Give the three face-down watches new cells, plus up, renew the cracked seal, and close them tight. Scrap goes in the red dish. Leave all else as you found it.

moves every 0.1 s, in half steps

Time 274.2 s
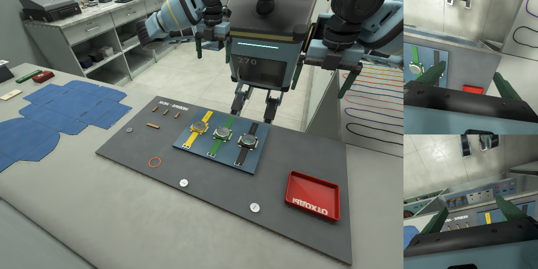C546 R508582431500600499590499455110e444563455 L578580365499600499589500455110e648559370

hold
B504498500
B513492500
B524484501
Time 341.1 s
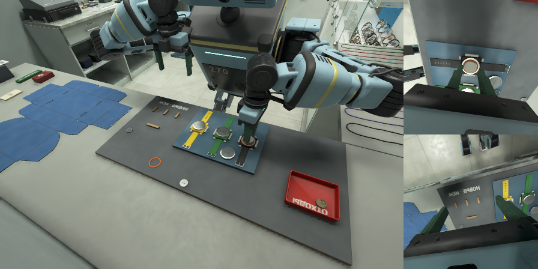C546 R472582410500600499590499456110e408563434 L532610353499600499447499415035e609570347

L460496474500492500500
L448498466500494500500
L442504462500494500500
L443510464500492500500
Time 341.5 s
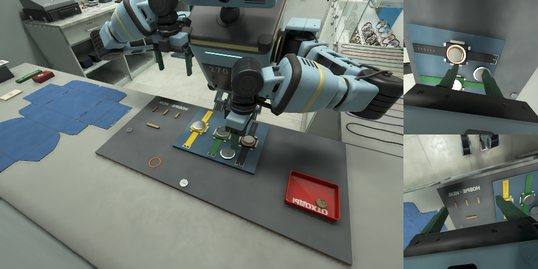C546 R472582410500600500590499456110e408563434 L521610346499600500451499413055e598569345

L458512473500492500500
L473512483500494500500
L488508492
hold
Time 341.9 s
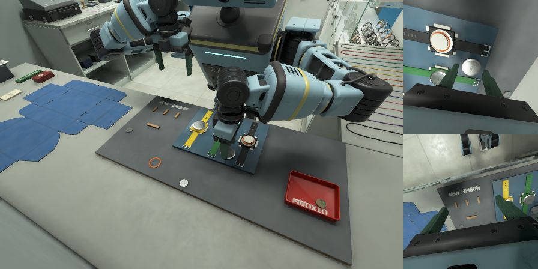C546 R472582410500600500590499456110e408563434 L514612342500600500455500411055e591570344

hold
L500500500
hold
L500506500
L500516500
L500522500
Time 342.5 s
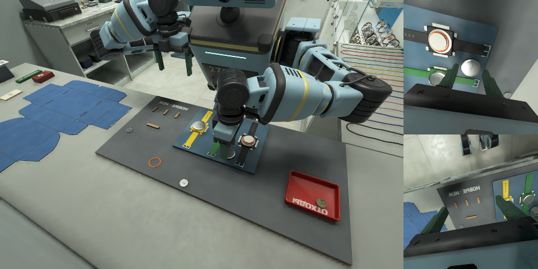C546 R472582410500600499590499456110e408563434 L514614342499600500455500411055e591571344

L500518500
L499512498
L500510500
L500506500
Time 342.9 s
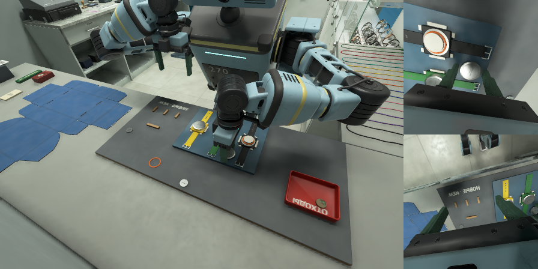C546 R472582410500600499590499456110e408563434 L514617342499600500455500411055e592573344

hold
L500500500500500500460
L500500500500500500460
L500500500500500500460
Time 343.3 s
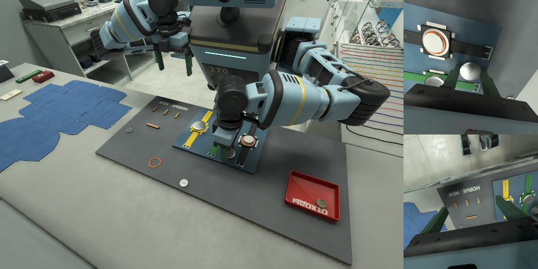C546 R472582410500600499590499456110e408563434 L514617342499600500455500411046e592573344

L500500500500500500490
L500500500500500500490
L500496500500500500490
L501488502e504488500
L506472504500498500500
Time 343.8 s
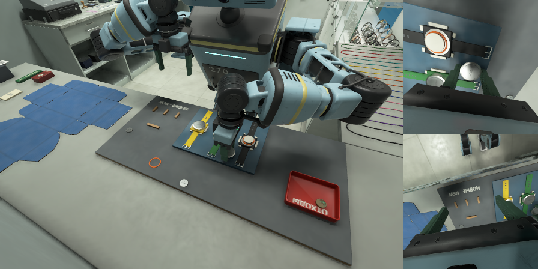C546 R472582410500600500590499456110e408563434 L514616342499600500455500411046e592572344

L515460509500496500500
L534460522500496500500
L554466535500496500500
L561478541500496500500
